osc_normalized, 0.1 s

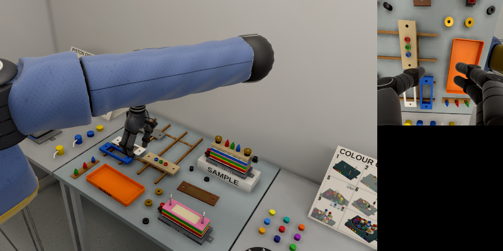R 612 -102 160, -1 0 -100, -100 0 1, 59, tips 0 -42 177, 15 40 178, -15 40 178. Base. Camera -131 -750 948, 72 41 -56, 54 -84 7

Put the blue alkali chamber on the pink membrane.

[0.039, 0.129, -0.043, 0.000, 0.000, 0.000, 0.22, 0.000, 0.000, 0.000, 0.000, 0.000, 0.000, 0.000, 0.000, 0.000, 0.000, 0.000, 0.000]
